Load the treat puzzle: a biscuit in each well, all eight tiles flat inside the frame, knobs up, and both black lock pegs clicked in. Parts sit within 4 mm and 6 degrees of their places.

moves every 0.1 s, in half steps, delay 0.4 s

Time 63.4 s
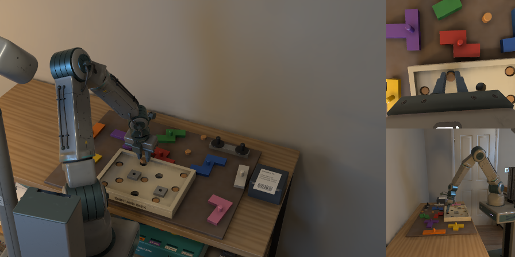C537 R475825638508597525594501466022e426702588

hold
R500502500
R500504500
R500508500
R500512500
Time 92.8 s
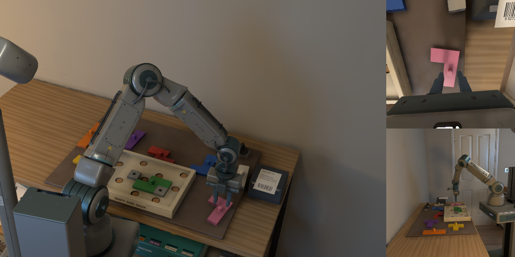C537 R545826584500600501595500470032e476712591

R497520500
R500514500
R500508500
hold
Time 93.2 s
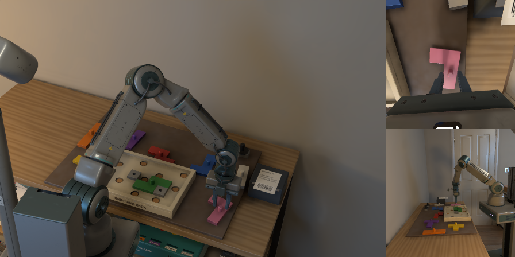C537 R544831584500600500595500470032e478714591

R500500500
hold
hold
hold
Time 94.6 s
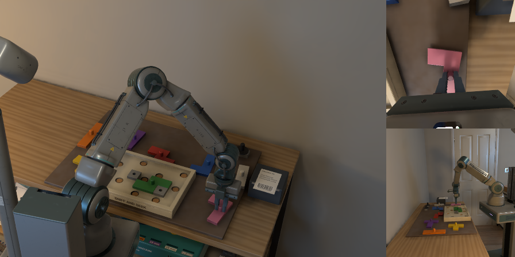C537 R544832584500600501595500470014e479714591

R402464509499568501500e402468501
R396476509499576501500e398476502
R395488508499578501500e399486504
R395498508501578501500e399494504
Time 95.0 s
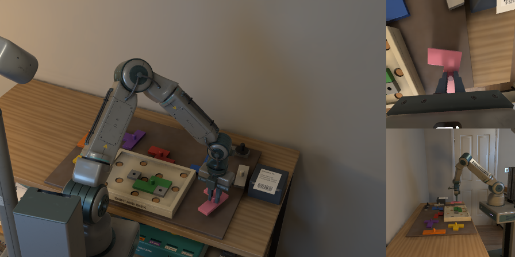C537 R533821585501600501583500444014e464707591

R396502509501576501500
R404506508499572501500
R416508507499562501500
R433510505500550500500
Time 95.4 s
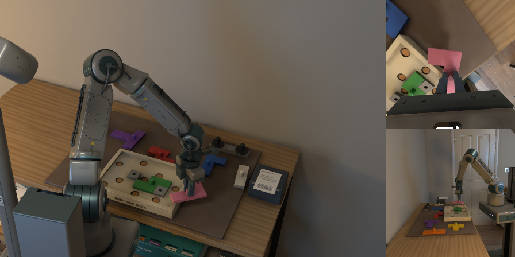C537 R510818587501600501539501408014e442703591

R455512504500534500500e455512501
R474512502501518501500e479512506
R490510501501508501500e494508505
R499506499500502500500e501502501
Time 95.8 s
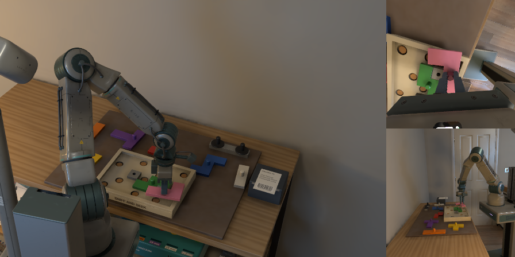C537 R492819589501600501494501400014e424704590

hold
hold
hold
hold
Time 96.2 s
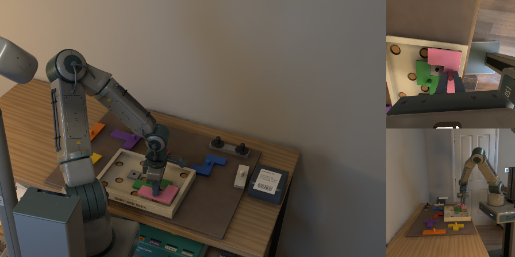C537 R489822589500600501485501401014e421706591

R499498501
hold
R500500500
hold
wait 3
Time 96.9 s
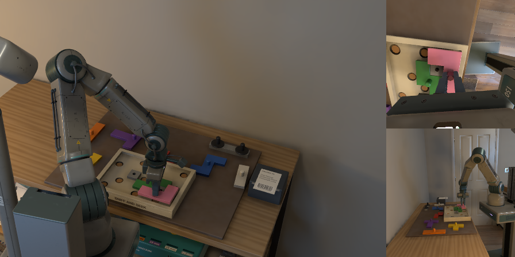C537 R488821589500600501485501401014e421706591

R501502499
R500506497
R500510497
R500512500
R500514500
R500514500
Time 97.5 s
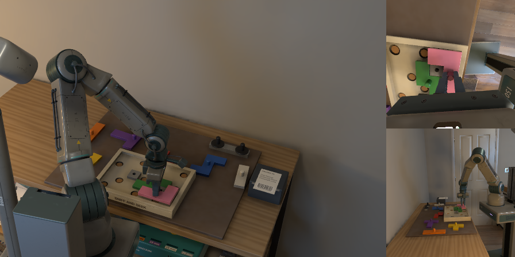C537 R489822589500600501485501401014e422706592

R500512500
R500508500
hold
hold
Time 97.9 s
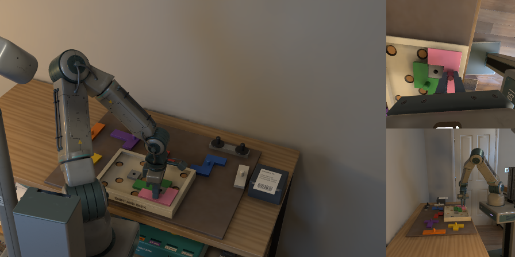C537 R489825589500600501485501401014e423707593

R500500500500500500518
hold
hold
hold
R500498500
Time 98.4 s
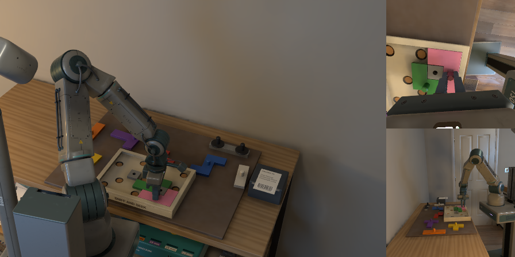C537 R489826589500600501485501401014e424708594

R500488500
R501476501
R511460515
R523452530e488496493
R542464551e504514516
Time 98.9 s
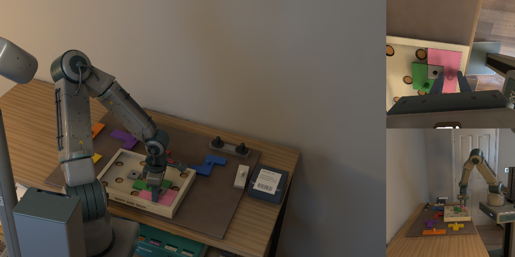C537 R489826589500600501485501401032e423707593

R556482568e524528535
R563494576e537536542
R564498577500498500500e541540544
R564500577e544542541
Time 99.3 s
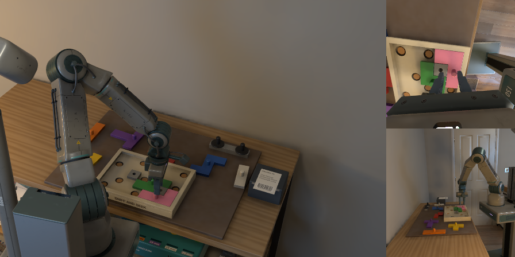C537 R492817593500600501485501401032e422707592

R564500577e547542538
R564502577e550542536
R562504579e553544533
R562508579e554548532
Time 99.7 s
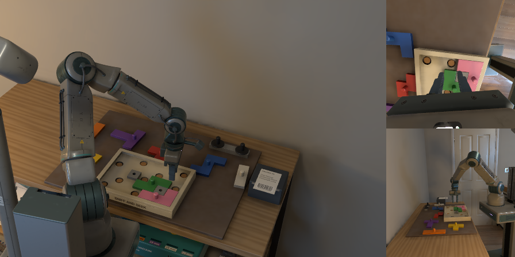C537 R505816610500600500486500401032e430715602

R564512577e557550529
R561518574e560552526
R556524568e559552522
R545530554e549548517
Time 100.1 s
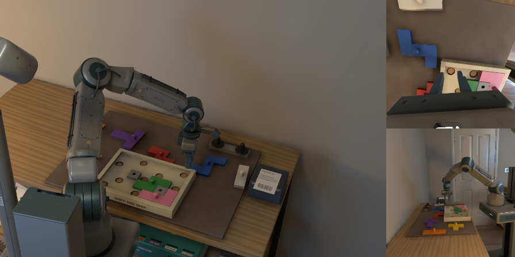C537 R519816626500600500486500401032e441725609

R531532539503498500500e538540511
R518528522
R507520507
R501510501
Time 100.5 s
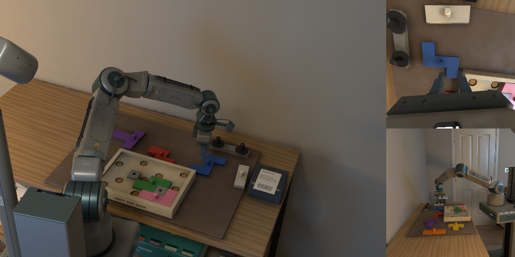C537 R532820641500600499486500401032e453736614

hold
R500500500
hold
hold
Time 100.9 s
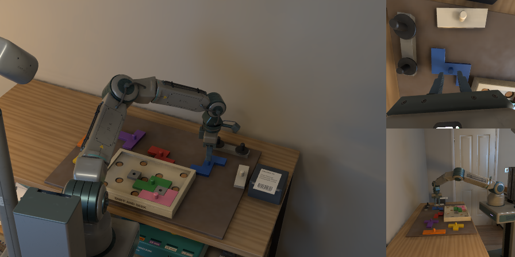C537 R535826645500600500487500401032e456740615

hold
R499510499
R499522499
R500530497
R500528497
R499522499
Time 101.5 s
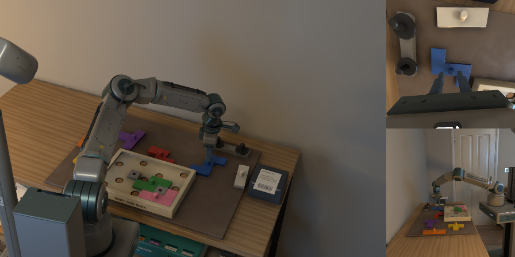C537 R535826645501600501487501401032e456740615

R500514500
R500506500
hold
R500500500
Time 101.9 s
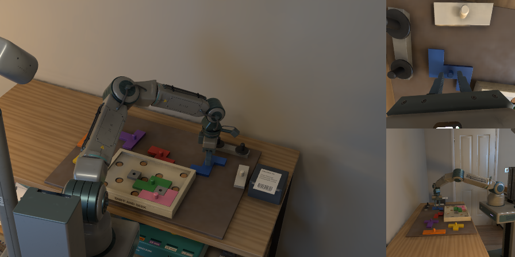C537 R535832645500600501487501401032e457743616

hold
hold
hold
R500500500500500500475
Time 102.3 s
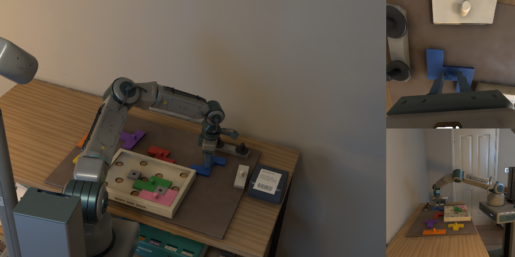C537 R535833645500600501487501401032e457743616

hold
hold
hold
R500492500
R500482500
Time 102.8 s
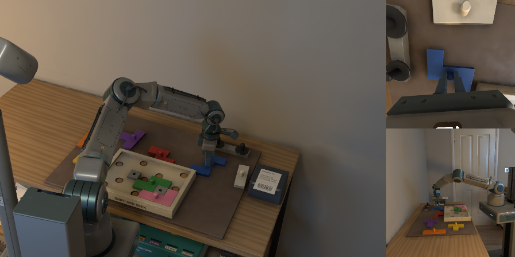C537 R535833645501600501487501401015e457743616

R496460498500498500500
R486436497500492500500e478466491
R468420492500480500500e462450486
R448416486500464500500
R428428482500450500500
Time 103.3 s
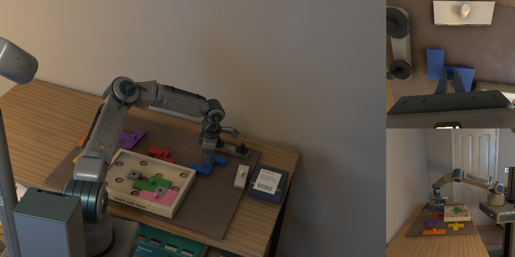C537 R535829645501600501488501401015e457741615

R410446477497440500500
R399468474497434500500e424434459
R395486472499430501500e428440455
R395498470499428501500e434442450
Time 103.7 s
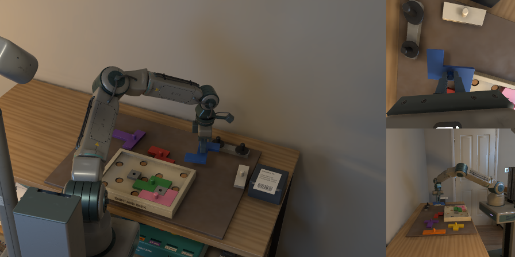C537 R524812642501600502512501401015e446727610

R395500470499428501500e441444443
R395500470500428500500e447444437
R395500470500428500500e453448435
R403510473500434500500
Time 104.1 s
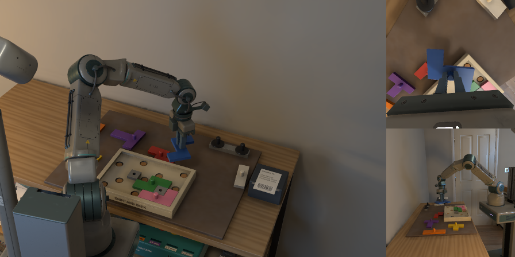C537 R502808636500600501559501420015e431713600

R419526477499444501500
R441542484499460501500
R464550490500476500500
R482546495500488500500
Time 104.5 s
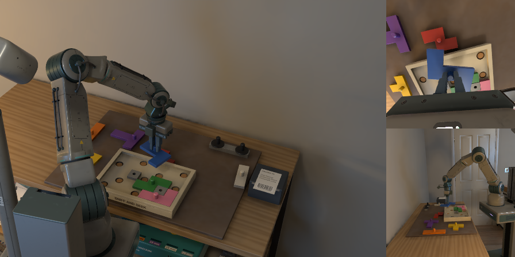C537 R480809630500600501592500460015e421702587

R494532497
R500516500
R500506500
hold
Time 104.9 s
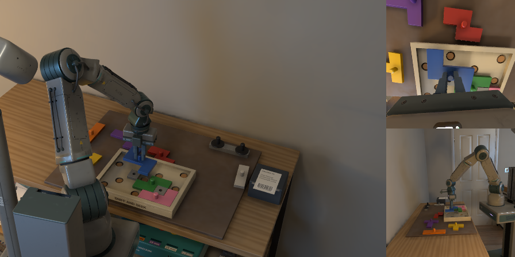C537 R471819628500600500598500481015e420702586

hold
R500498500
hold
hold
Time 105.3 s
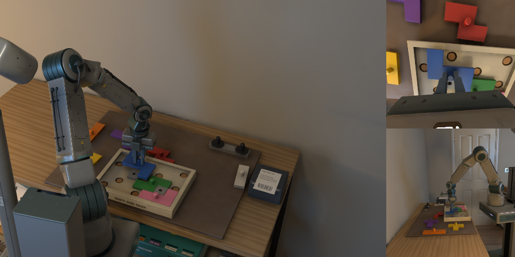C537 R471821628500600501598500481015e420703588

hold
R500502500
R501502499500498500500
R501506499
R500508500
R500512500
R500514500
R501514499e495510510
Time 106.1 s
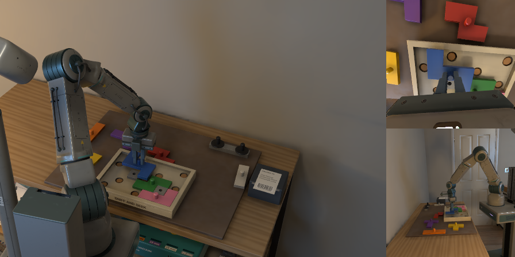C537 R471822628500600501598500482015e421703588

R499512499e495510510
hold
hold
R501500499
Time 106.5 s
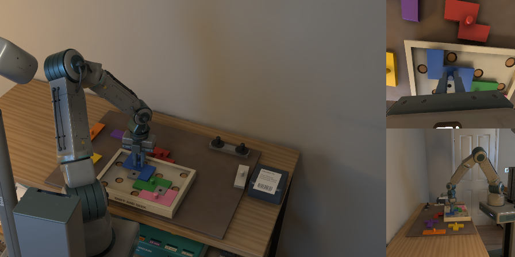C537 R471825628500600501598500482015e421705590

hold
R500500500500500500518
hold
hold
hold
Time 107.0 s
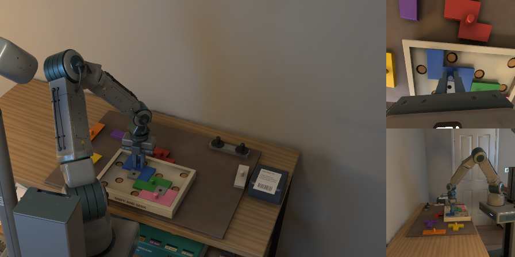C537 R471826628500600501598500482015e420705590

R500498500
R500488500
R500474503
R497458520
R494450541
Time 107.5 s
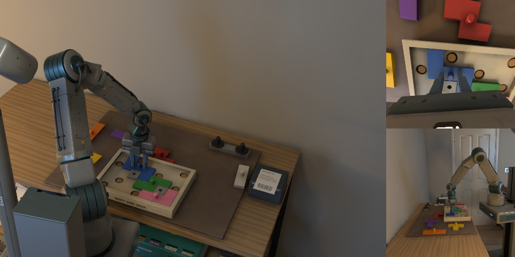C537 R471826628500600501598500482033e420705590

R489464568500498500500
R484484589e483534532
R481496600499496499500e484548545
R481500603e491550546
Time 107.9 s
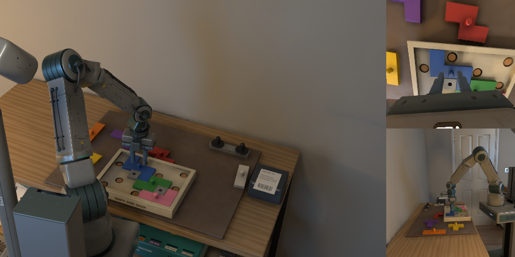C537 R470819630500600501598501482033e419703587

R482504601501498501500e500552547
R484508600501498501500
R485518596
R484526589503496500500
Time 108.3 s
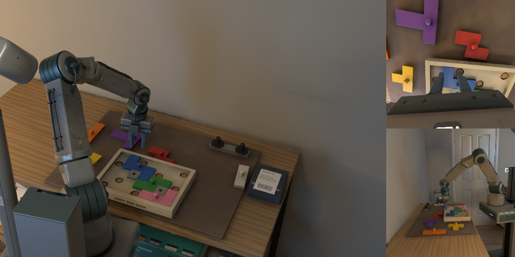C537 R467815649500600500599500484033e416712596

R489532570
R491536549
R495530527
R498522510
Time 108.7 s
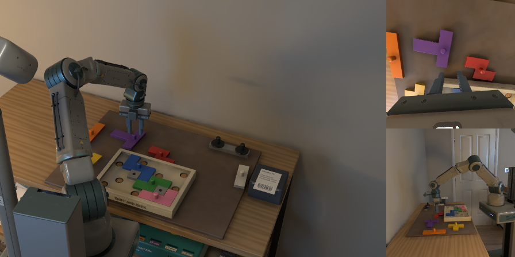C537 R464818670500600500599500485033e418725606

R501510501
hold
hold
hold
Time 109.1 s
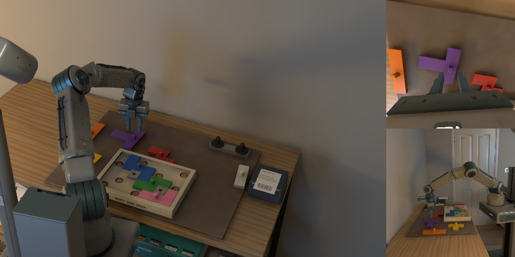C537 R462825680500600500599500486033e420732610

hold
R500512500
R500524500e496518507
R500530500
R497528500
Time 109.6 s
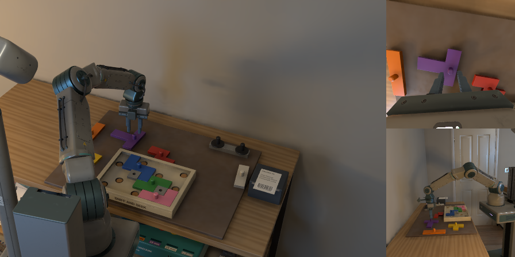C537 R462825680500600501599500486033e420732610

R500520500
R500514500
R500508500
hold
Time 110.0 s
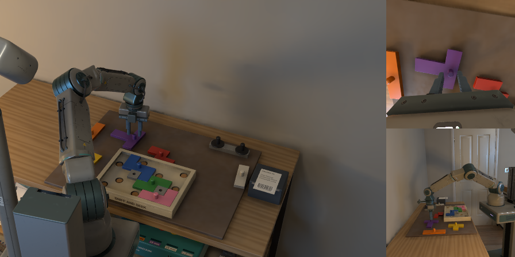C537 R462830680500600501599500486033e419735612

hold
hold
R503498500500500500475
hold
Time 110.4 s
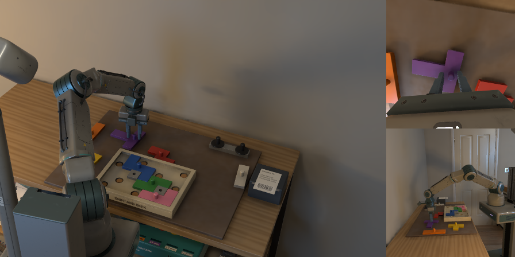C537 R462833680500600501599500486033e420736612

R500500500
hold
R499492499
R501480499
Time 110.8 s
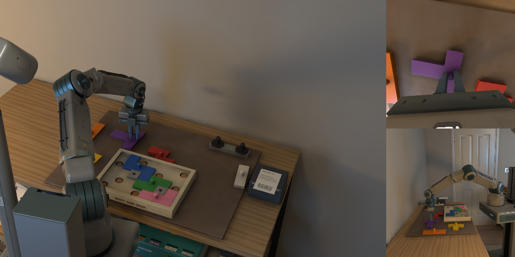C537 R462833680500600501599500486015e420736612

R510464488
R524448467500498500500
R537444446
R548452431500498500500e507444469
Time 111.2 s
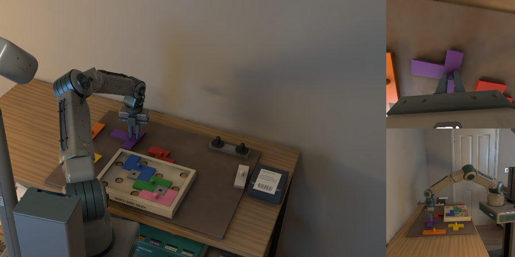C537 R462831680500600501599500486014e420735612

R556468423497498500500
R559478417497498500500
R562486414500498500500
R560492414500498500500
